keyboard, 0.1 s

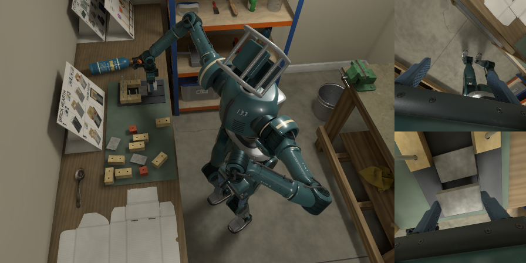R -237 1401 1371, 0 100 0, -11 0 99, 77. L 146 1101 542, 0 100 0, -56 0 83, 110. Base. Camera 1478, 2 80 59, 100 -2 0

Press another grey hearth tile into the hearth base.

R> x10
